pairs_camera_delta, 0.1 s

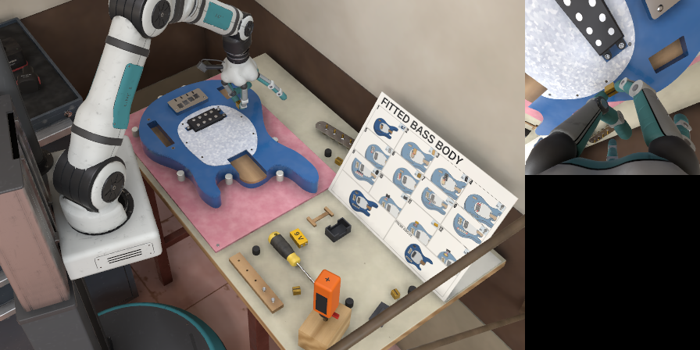R -59 -206 1883, 3 67 74, 83 -43 36, 158, tips 0 27 98, 17 -5 149, 69 95 129, -69 95 129, -14 -5 148. Base. Camera 1354, -2 -67 -74

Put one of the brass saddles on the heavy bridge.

position x=-53 y=-8 z=+5 rotation rx=+0.3 ry=-0.6 rz=+0.1 thumb thumb_x=+0 thumb_y=+0 thumb_z=+0 index index_x=-4 index_y=+0 index_z=-2 middle middle_x=+0 middle_y=+0 middle_z=+0 ring ring_x=+0 ring_y=+0 ring_z=+1 little little_x=+5 little_y=+1 little_z=-2
